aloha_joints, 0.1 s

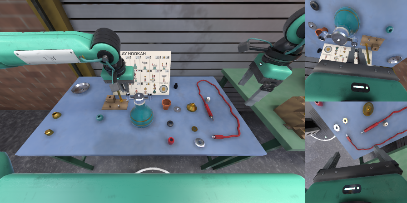R joints 121 73 -95 123 -68 105 -17, 419 -356 280, 0 1 -100, 94 -34 0, 110. L joints 112 40 -94 124 -85 87 -97, 487 125 233, 26 0 -97, 0 100 0, 10. Torso joints 475. Base. Head 0 48. Camera 133 -1 544, 67 0 -75, 0 -100 0
[1.960, 0.696, -1.644, 2.161, -1.487, 1.521, -1.686, 0.09, 2.115, 1.277, -1.655, 2.151, -1.191, 1.838, -0.299, 1.00, 0.475, 0.000, 0.000, 0.000, 0.000, 0.838]

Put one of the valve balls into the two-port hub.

[1.957, 0.681, -1.644, 2.175, -1.492, 1.518, -1.657, 0.00, 2.115, 1.278, -1.655, 2.151, -1.191, 1.838, -0.299, 1.00, 0.475, 0.000, 0.000, 0.000, 0.000, 0.838]
